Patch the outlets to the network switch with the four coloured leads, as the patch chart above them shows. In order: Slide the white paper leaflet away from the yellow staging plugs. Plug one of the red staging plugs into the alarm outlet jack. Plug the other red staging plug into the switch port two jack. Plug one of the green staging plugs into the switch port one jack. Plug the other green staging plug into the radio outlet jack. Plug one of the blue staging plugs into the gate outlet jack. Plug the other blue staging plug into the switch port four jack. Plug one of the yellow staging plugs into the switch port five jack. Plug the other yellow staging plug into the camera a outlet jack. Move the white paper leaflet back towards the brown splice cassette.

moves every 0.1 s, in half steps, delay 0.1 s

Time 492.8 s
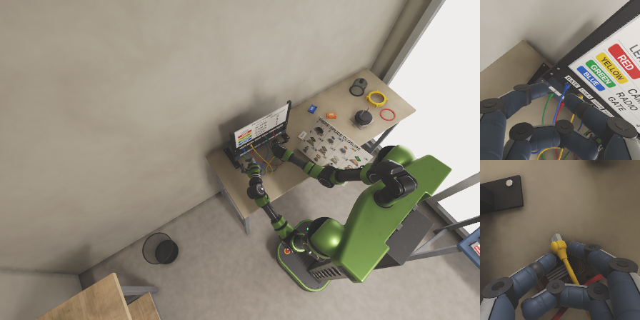C563 R561918480528592528548512413000t500487646i512517648m488478598e620853395 L499850420460555574551447567000t500513646i512479646m488522597e563862306

Rt500518496i500491494
Rt500520494i500494494
Rt500505499i500504500
Rt500499499i500507502
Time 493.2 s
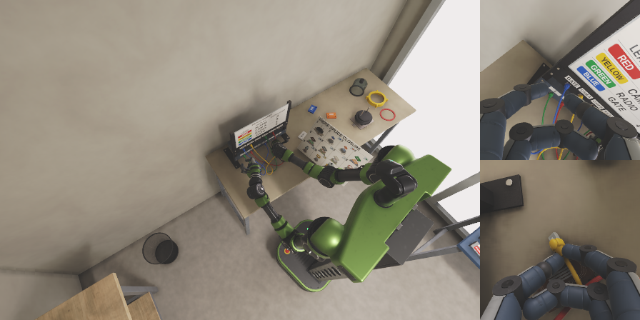C563 R561918480528592528548512413000t500497645i512512644m488479598e620853395 L499850420460555574551447567000t500513646i512479646m488522597e563862306

Rt500492499i500508504
Rt500490500i500507504
Rt500495501i500501501
Rt500499501i500497499
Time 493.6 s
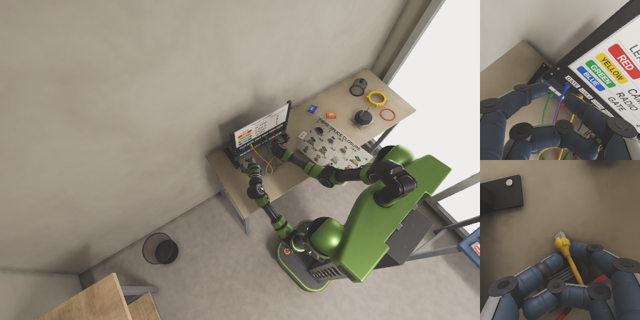C563 R561918480528592528548512413000t500493644i512520647m488479598e620853395 L499850420460555574551447567000t500513646i512479646m488522597e563862306

Rt500502501i500496499
hold
hold
Ri500499500
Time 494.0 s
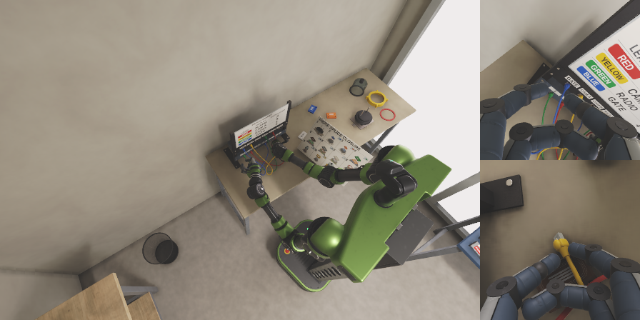C563 R561918480528592528548512413000t500492645i512518647m488478598e620853395 L499850420460555574551447567000t500513646i512479646m488522597e563862306

Ri500491500
Ri500475488
Ri500475488
Ri500482489
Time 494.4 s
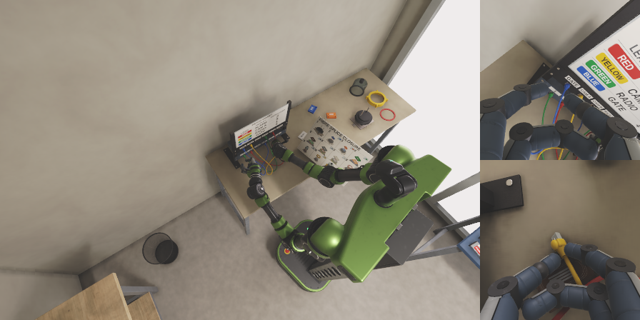C563 R561918480528592528548512413000t500492645i512509646m488478598e620853395 L499850420460555574551447567000t500513646i512479646m488522597e563862306

Rt500502499i500482486
Rt500502499i500488489
Ri500490490
Ri500493490
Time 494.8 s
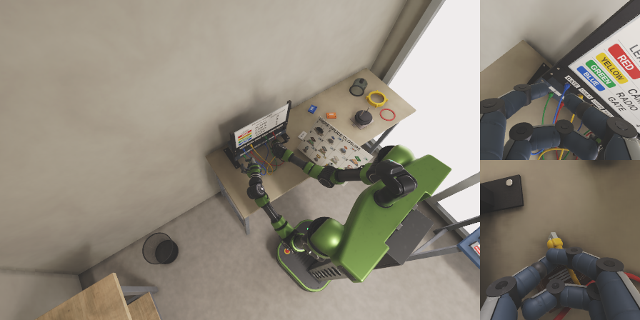C563 R561918480528592528548512413000t500490646i512494637m488478598e620853395 L499850420460555574551447567000t500513646i512479646m488522597e563862306

Ri500493490
Ri500493490
hold
hold
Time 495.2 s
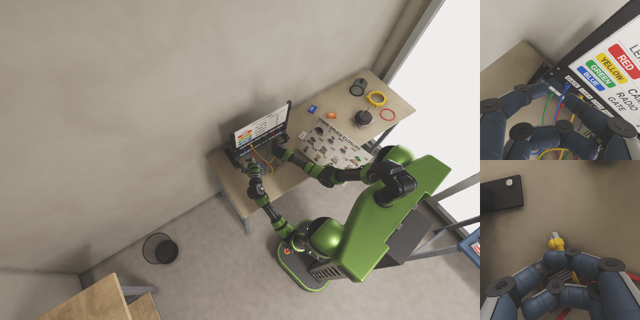C563 R561918480528592528548512413000t500490645i512492632m488478598e620853395 L499850420460555574551447567000t500513646i512479646m488522597e563862306

Rt500508497
hold
hold
hold
hold
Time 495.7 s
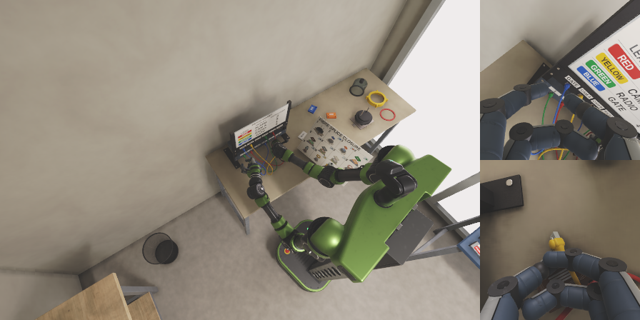C563 R561918480528592528548512413000t500493644i512492630m488478598e620853395 L499850420460555574551447567000t500513646i512479646m488522597e563862306

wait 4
R503494499
R503490499
R503484499
R501480498
R501480498
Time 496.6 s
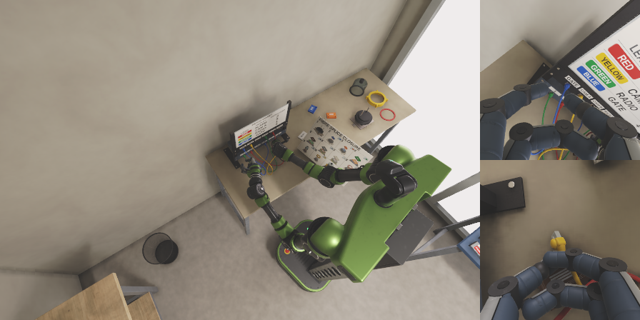C563 R561917480528592528548512413000t500493644i512492630m488478598e621853395 L499850420460555574551447567000t500513646i512479646m488522597e563862306

R501484498
hold
hold
hold
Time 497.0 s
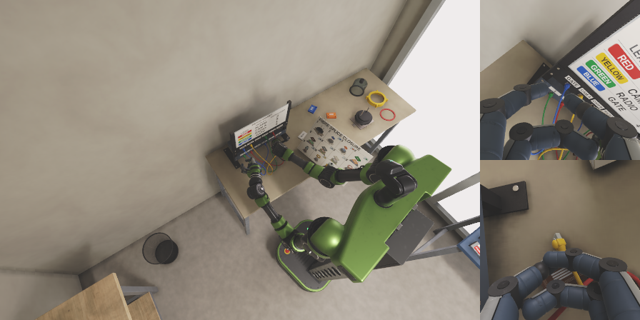C563 R561914480528592528548512413000t500493644i512492630m488478598e621853395 L499850420460555574551447567000t500513646i512479646m488522597e563862306

Rt500494501i500505508
Ri500524513
Ri500524513
Ri500525512
Ri500514506
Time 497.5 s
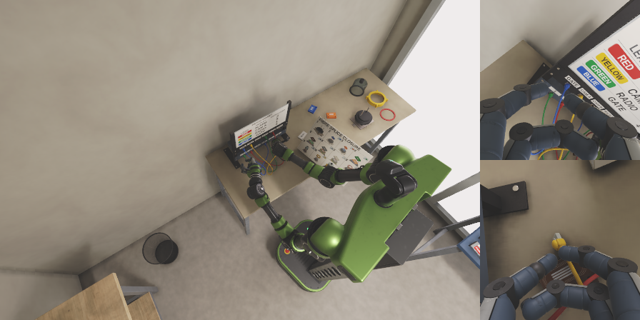C563 R561914480528592528548512413000t500488645i512511642m488478598e621853395 L499850420460555574551447567000t500513646i512479646m488522597e563862306

hold
hold
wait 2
R501498498499498497500
R501498498500496496500
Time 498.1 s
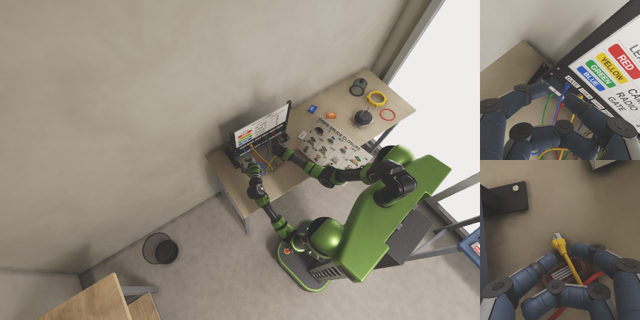C563 R561914480528592528548512413000t500488645i512521646m488478598e621853395 L499850420460555574551447567000t500513646i512479646m488522597e563862306

R500498500497494492500
R498500499496492489500
R498500499494490486500
R498502499494488484500
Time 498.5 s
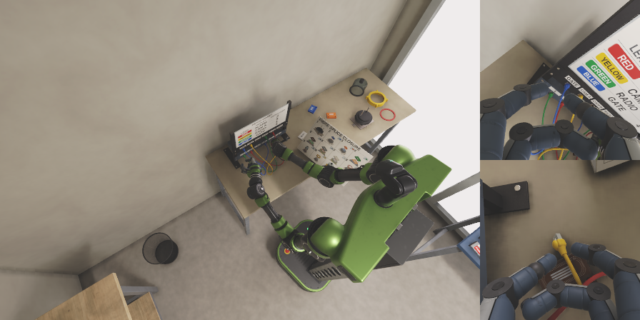C563 R561914480531591528551508415000t500488645i512521646m488478598e620852396 L499850420460555574551447567000t500513646i512479646m488522597e563862306

R498500499493486483500
R496500498493486483500
R499500497493486483500
R498502499494488484500
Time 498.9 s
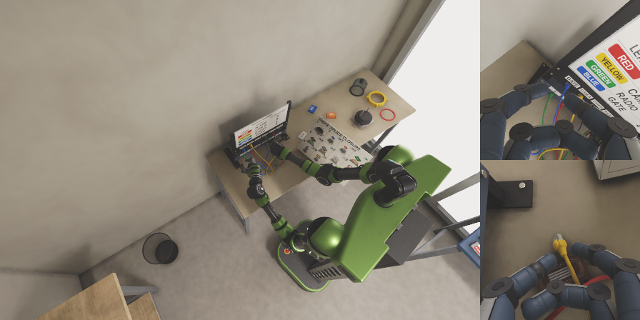C563 R560915480538588527559499419000t500488645i512521646m488478598e617850398 L499850420460555574551447567000t500513646i512479646m488522597e563862306

R498500499494488486500
R498502499494488486500
R498500499494490488500
R501500498497494492500
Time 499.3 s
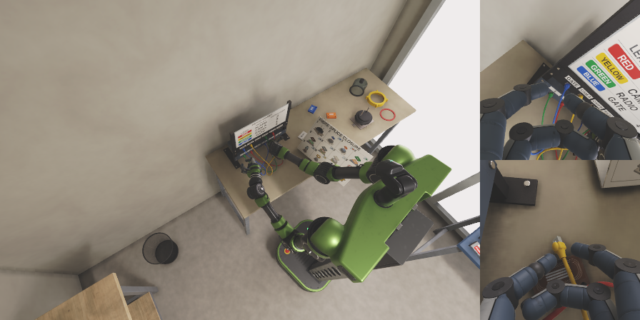C563 R560915480544586526563491423000t500488645i512521646m488478598e614848400 L499850420460555574551447567000t500513646i512479646m488522597e563862306

R501500498
hold
hold
hold
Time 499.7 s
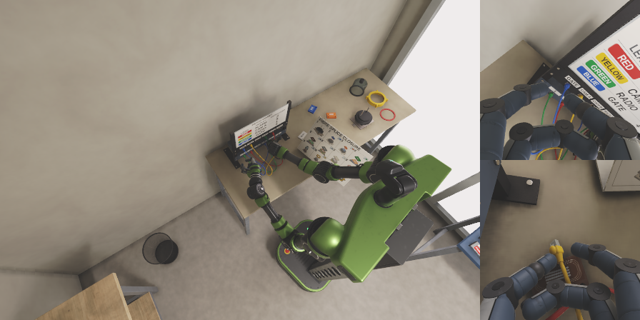C563 R560915480547584526566487426000t500488645i512521646m488478598e612847400 L499850420460555574551447567000t500513646i512479646m488522597e563862306

R502500501501500498500
R504502506501498498500
R504504511504498497500
R504506515504498497500
R504506515504498497500
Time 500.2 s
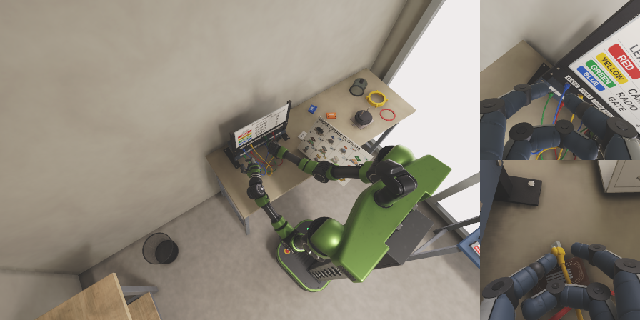C563 R560916481547584527566487426000t500488645i512521646m488478598e612846401 L499850420460555574551447567000t500513646i512479646m488522597e563862306

R503504512503498499500
hold
hold
hold
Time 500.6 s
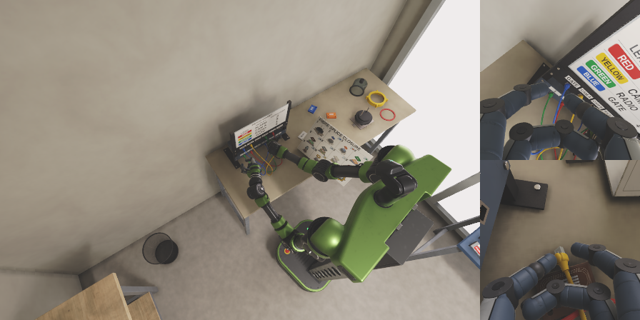C563 R560917484547583530567488427000t500488645i512521646m488478598e611845402 L499850420460555574551447567000t500513646i512479646m488522597e563862306

hold
hold
Rt500490500
hold
hold
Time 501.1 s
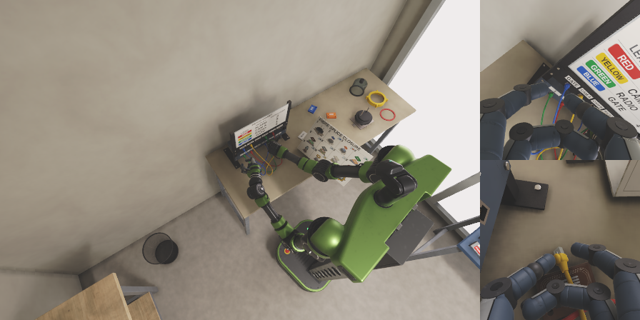C563 R560917484547583530567488427000t500483645i512521646m488478598e611845402 L499850420460555574551447567000t500513646i512479646m488522597e563862306

hold
hold
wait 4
R503502499
R501506498
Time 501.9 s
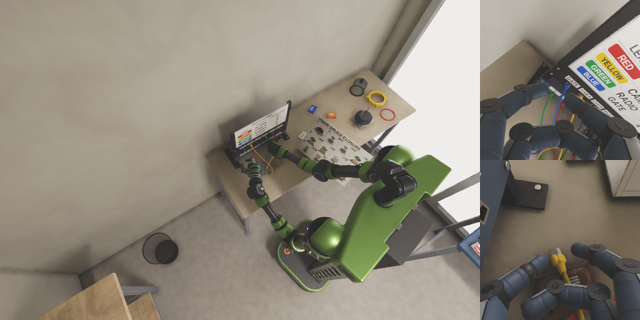C563 R560917484547583530567488427005t500478645i512521646m488478598e611845402 L499850420460555574551447567000t500513646i512479646m488522597e563862306

R501510498
R500514496
R500512496
R502510496
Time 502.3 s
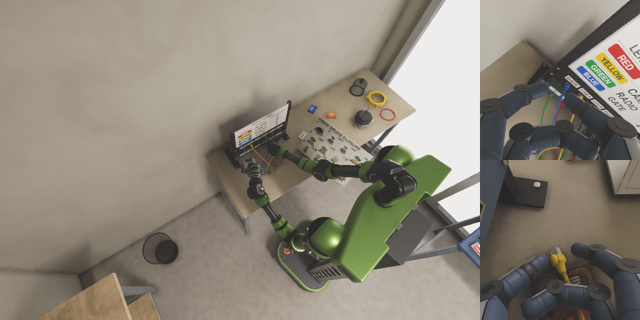C563 R560919483547583530567488427005t500478645i512521646m488478598e611845403 L499850420460555574551447567000t500513646i512479646m488522597e563862306

hold
hold
hold
Rt500511500i500494500
Rt500519500
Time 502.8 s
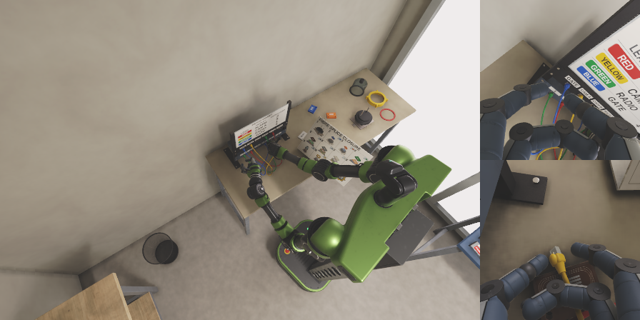C563 R560920483547583530567488427005t500478645i512521646m488478598e610845403 L499850420460555574551447567000t500513646i512479646m488522597e563862306

hold
Rt500512499
R501498498i500496500
Ri500492499
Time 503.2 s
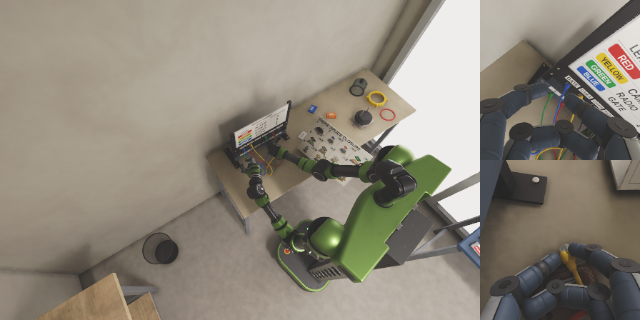C563 R560920483547583530567488427000t500493646i512518647m488478598e610845403 L499850420460555574551447567000t500513646i512479646m488522597e563862306

Ri500488498
Ri500485495
Ri500483493
Ri500481491
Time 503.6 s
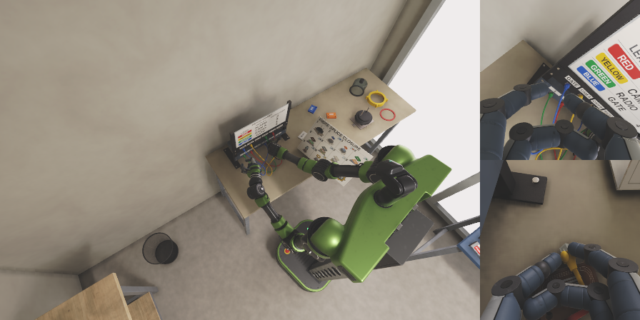C563 R560920483547583530567488427000t500493646i512517648m488479598e610845403 L499849420460555574551447567000t500513646i512479646m488522597e563862306

hold
hold
R504500502
R505500503
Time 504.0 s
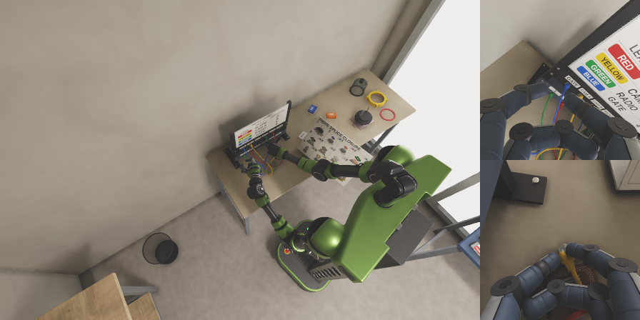C563 R560920483547583530567488427000t500492647i512515647m488479598e610844403 L499850420460555574551447567000t500513646i512479646m488522597e563862306

R508500506
R512502508
R514502511
R515504510
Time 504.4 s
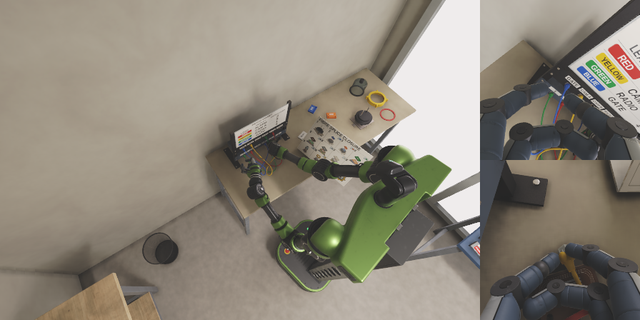C563 R560920484547583530567488427000t500492647i512514646m488479598e610844403 L499850420460555574551446567000t500513646i512479646m488522597e563862306

R514504509i500501500
R513504506i500501501
R511502505
Ri500497500
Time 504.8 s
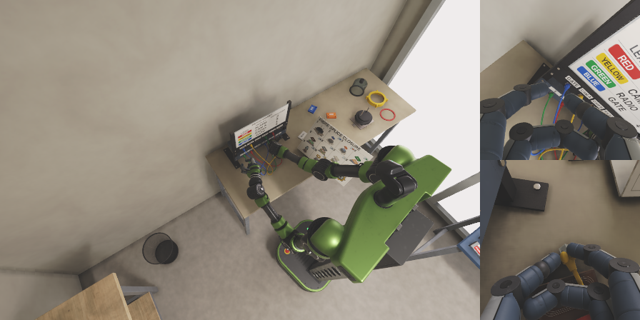C563 R562920485547583530567488427000t500493646i512517647m488479598e611845404 L499850420460555574551446567000t500513646i512479646m488522597e563862306

Ri500492498
R504502500500500500500i500488496
hold
Rt500492500i500505500
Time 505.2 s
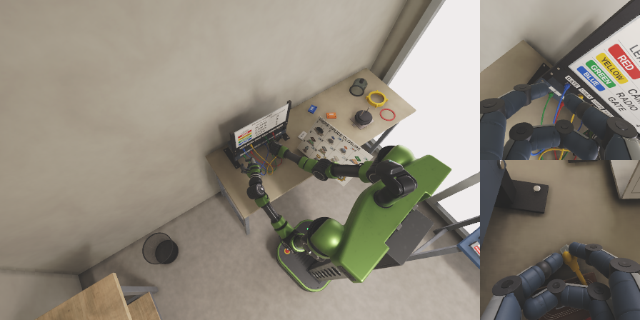C563 R562920486547583530567488427000t500495646i512518648m488479598e611845404 L499850420460555574551446567000t500513646i512479646m488522597e563862306

Rt500486500i500509501
Rt500483499i500513501
Ri500508501
Rt500492501i500499500
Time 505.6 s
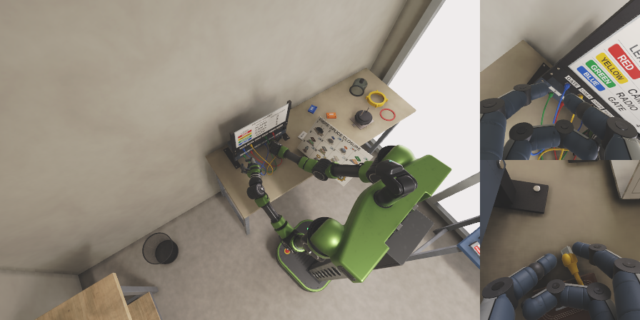C563 R562920486548583530567488427000t500485645i512524648m488478598e611845404 L499850420461555574551447567000t500513646i512479646m488522597e563862306

Rt500500504i500495500
Rt500509505
Rt500508504i500497500
Ri500498500
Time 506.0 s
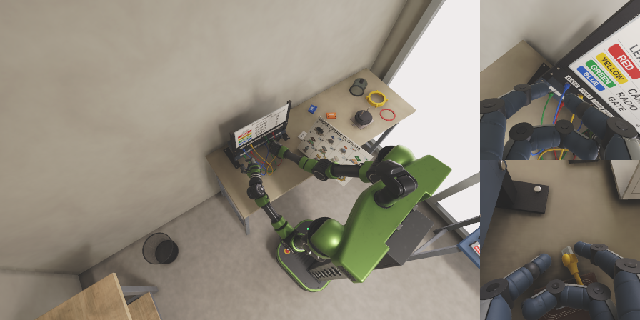C563 R562920486547583531567489427002t500482647i512524648m488478598e611845404 L499849420460555574551446567000t500513646i512479646m488522597e563862306

hold
hold
R508506497
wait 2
R508504497
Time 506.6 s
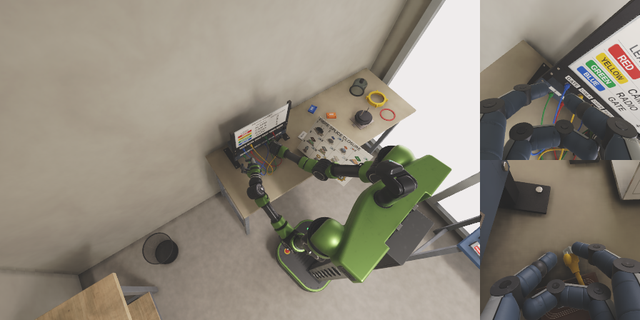C563 R562920486547583531567489427000t500488649i512522648m488478598e611845404 L499850420460555574551446567000t500513646i512479646m488522597e563862306

R506500496
R505498494498502499500
R502496492
R500498487500504500500
R497498483500506500500
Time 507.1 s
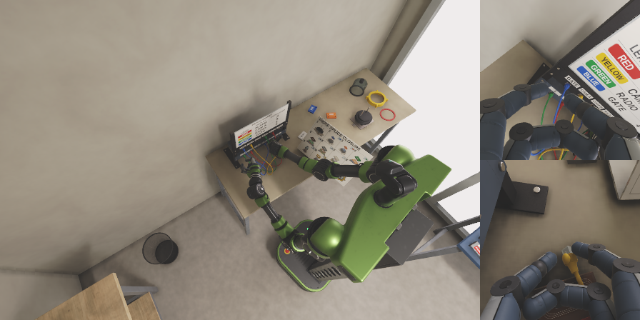C563 R562919485548583530567488427000t500488649i512522648m488479598e612845403 L499850420461555574551447567000t500513646i512479646m488522597e563862306

R498500481
R499500484500504500500
hold
hold
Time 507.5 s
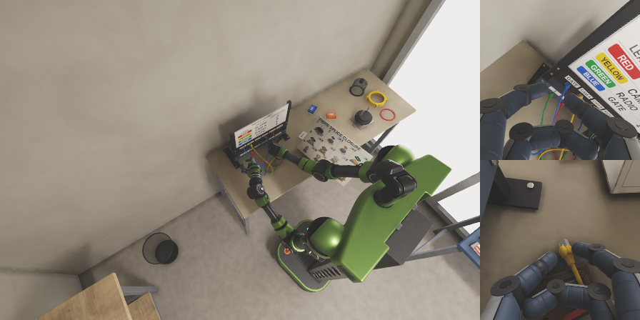C563 R562919483549582529565488425000t500488649i512522648m488479598e611845402 L499849420460555574551447567000t500513646i512479646m488522597e563862306

hold
Rt500496502i500499498
Rt500493502
Rt500490502i500500499
Rt500488501
Rt500488499
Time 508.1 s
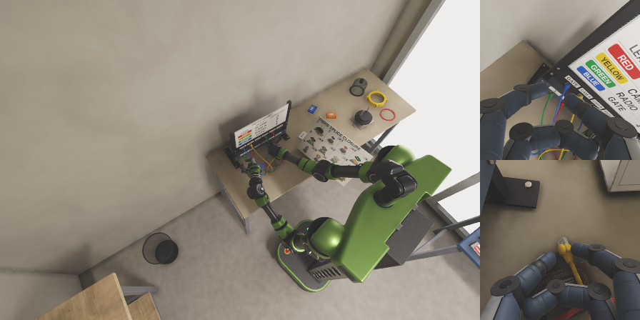C563 R562919482549582529564488424000t500486650i512521646m488479598e611845402 L499849420460555574551446567000t500513646i512479646m488522597e563862306

hold
Rt500495499
Rt500502500
Rt500508501
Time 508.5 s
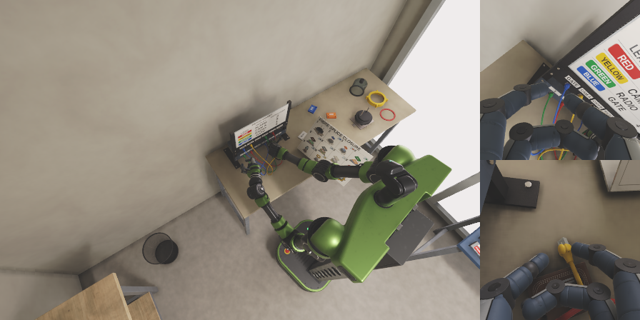C563 R562919482549582529564488424005t500478648i512521647m488478598e611845402 L499850420461555574551447567000t500513646i512479646m488522597e563862306

Rt500514501
Rt500517500
Rt500515499
Rt500508499
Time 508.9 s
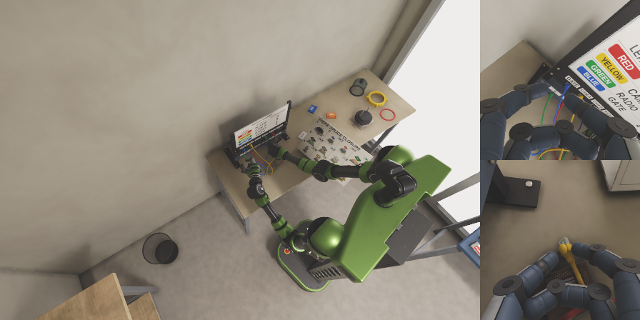C563 R561919482549583529564488424000t500489650i512521647m488479598e611845402 L499850420460555574551447567000t500513646i512479646m488522597e563862306

Rt500499499
R506500496t500490498
R510498494t500486496i500499499
R513498491t500486496i500499500
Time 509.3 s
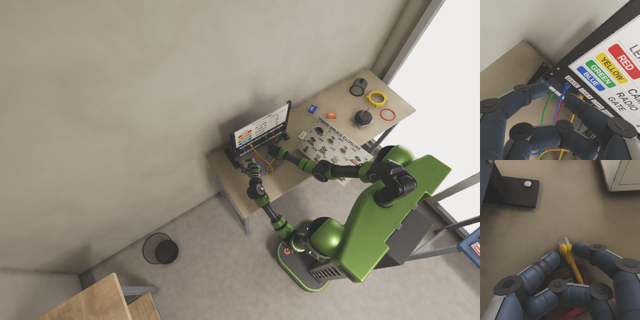C563 R562920482549583529564488424000t500489648i512522647m488479599e611846402 L499850420460555574551447567000t500513646i512479646m488522597e563862306

R516496490t500484498
R517496488t500499500
R517496488t500507501
R514496489t500511501
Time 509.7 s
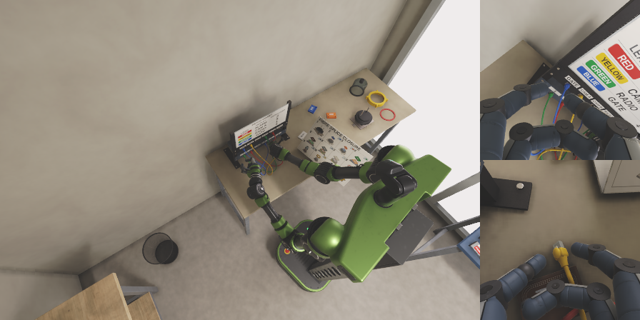C563 R564920480549583528564488424006t500477646i512521647m488478598e614848400 L499850420461555574551447567000t500513646i512479646m488522597e563862306

R511496490t500508500
hold
R504498497t500502499
hold
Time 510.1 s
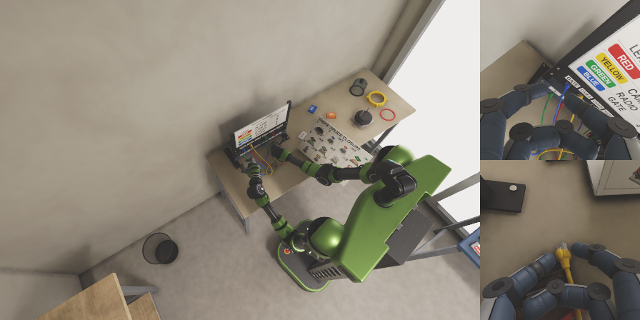C563 R566919479549583529564488424000t500486646i512521647m488478598e617850398 L499850420461555574551447567000t500513646i512479646m488522597e563862306

hold
R501500498499502502500t500501500
R501500498499506502500
R502502496501508503500
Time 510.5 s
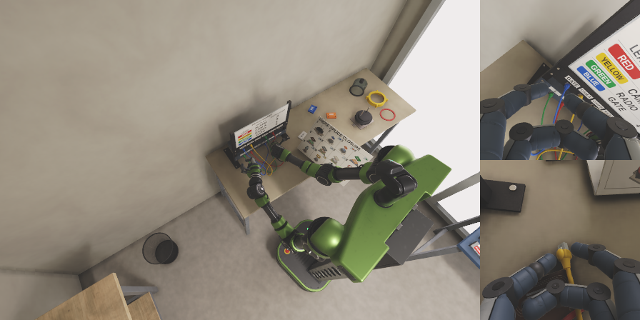C563 R566919479549583528564488424000t500487646i512521647m488478598e617850398 L499850420460555574551447567000t500513646i512479646m488522597e563862306

R500504496504510502500
R498504495504510502500
R498504495502510501500
R498502495
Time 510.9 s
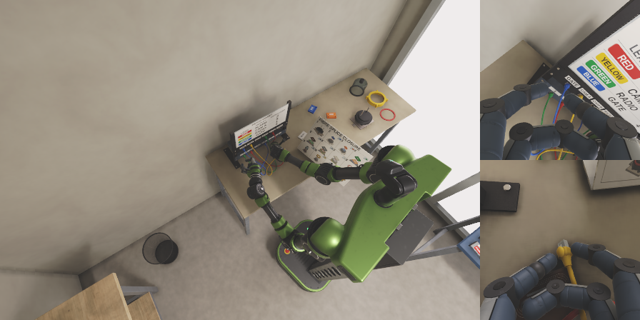C563 R566920479549583526559490420000t500488646i512521647m488478598e615849398 L499850420460555574551447567000t500513646i512479646m488522597e563862306

Rt500499500
hold
R502502496t500498500
Rt500497500
hold
Rt500497501
Rt500498501i500494500
Rt500505502
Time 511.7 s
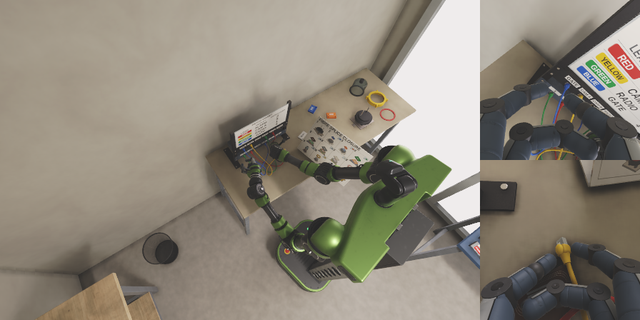C563 R565920478550583525558490419000t500487645i512521647m488478598e614848399 L499850420460555574551447567000t500513646i512479646m488522597e563862306

Rt500508502
Rt500511501i500495499
Rt500511499i500492498
Rt500510497i500488496
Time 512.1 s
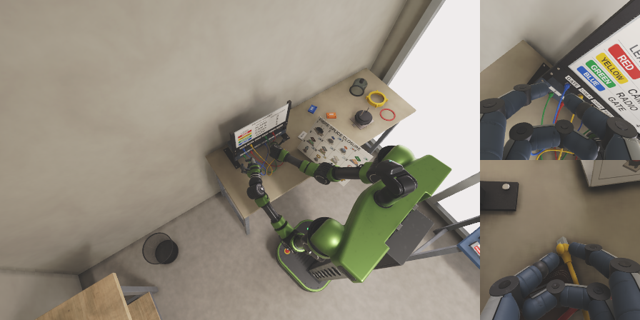C563 R565920478549583526558491419000t500491647i512518648m488478598e614848399 L499850420460555574551446567000t500513646i512479646m488522597e563862306

Rt500507495i500485495
Rt500505492i500481493
Rt500499493i500478491
Rt500498493i500476489
